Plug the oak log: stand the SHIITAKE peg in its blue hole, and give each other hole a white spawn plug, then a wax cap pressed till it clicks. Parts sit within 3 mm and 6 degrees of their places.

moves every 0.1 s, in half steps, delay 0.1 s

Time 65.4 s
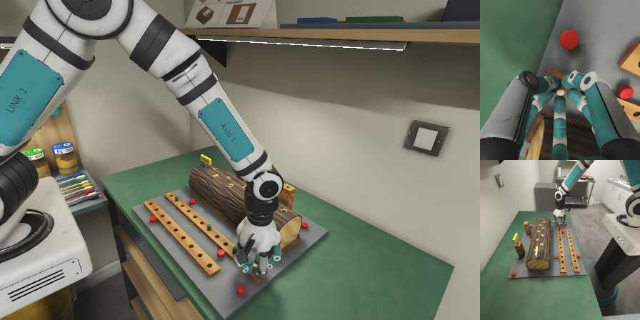C526 R517626362500600500478500598017t500484647i516495647m510514647r490513647l484495647e453486347

Rt500501499i498501499m499499499r501499499l501501499
Rt500504498i493502496m496494497r504494497l507502497
R498496499t500507496i489503493m493490494r507490494l511503494
R496482498r507491494
R492468498l510504494
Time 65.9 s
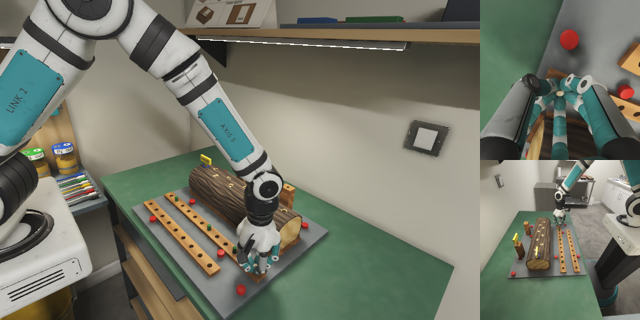C526 R517626362500600500479500598008t500488646i511496646m507510646r493509646l489496646e453486347

R479460505t500507496i490504494
R469454515
R482440536m494492494
R506430556
R529430568499500502500r507491494l510504494
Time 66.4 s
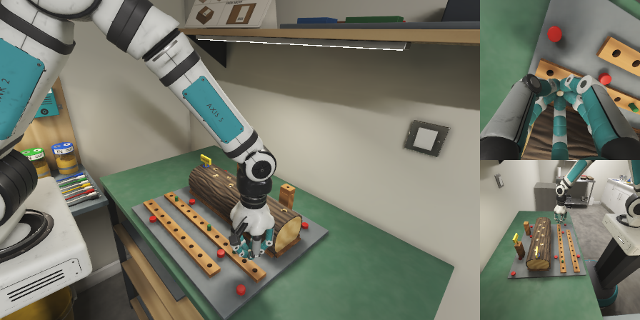C526 R513614366501600500479500598007t500488646i511496646m507509646r493509646l489496646e444479347

R543436572t500508496i488504493m493490493r507490493l512504493
R554444573t500509495i487504492m492490492r508490492
R562450570
R568462567
R569476561
